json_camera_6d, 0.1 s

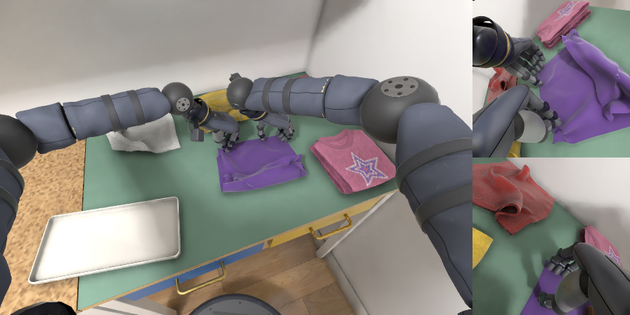R 110 -70 717, 2 61 79, 94 -27 19, 39, tips 15 20 125, 21 74 126, 4 74 125, -13 74 121, -28 76 109. L -27 -30 682, 1 61 79, -95 26 -19, 0, tips 15 -51 120, 22 -46 124, 6 -48 125, -13 -47 122, -28 -49 109. Base. Head 5 52. Camera 1342, 0 -62 -79
{"right": {"position": [0.110, -0.070, 0.717], "rotation": [-0.327, -0.746, 0.581, 0.945, -0.269, 0.187], "gripper": 0.039, "thumb": [0.015, 0.020, 0.125], "index": [0.021, 0.074, 0.126], "middle": [0.004, 0.074, 0.125], "ring": [-0.013, 0.074, 0.121], "little": [-0.028, 0.076, 0.109]}, "left": {"position": [-0.027, -0.030, 0.682], "rotation": [0.324, 0.747, -0.580, -0.946, 0.263, -0.189], "gripper": 0.000, "thumb": [0.015, -0.051, 0.120], "index": [0.022, -0.046, 0.124], "middle": [0.006, -0.048, 0.125], "ring": [-0.013, -0.047, 0.122], "little": [-0.028, -0.049, 0.109]}, "base": [0.000, 0.000, 0.000], "head": [0.086, 0.906]}

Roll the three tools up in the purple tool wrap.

{"right": {"position": [0.112, -0.072, 0.717], "rotation": [-0.327, -0.746, 0.580, 0.945, -0.269, 0.186], "gripper": 0.039, "thumb": [0.015, 0.020, 0.124], "index": [0.021, 0.073, 0.126], "middle": [0.004, 0.074, 0.125], "ring": [-0.013, 0.075, 0.121], "little": [-0.028, 0.077, 0.109]}, "left": {"position": [-0.028, -0.032, 0.680], "rotation": [0.324, 0.748, -0.580, -0.946, 0.264, -0.189], "gripper": 0.001, "thumb": [0.019, -0.074, 0.106], "index": [0.019, -0.028, 0.115], "middle": [0.005, -0.039, 0.120], "ring": [-0.013, -0.048, 0.122], "little": [-0.028, -0.050, 0.109]}, "base": [0.000, 0.000, 0.000], "head": [0.085, 0.906]}
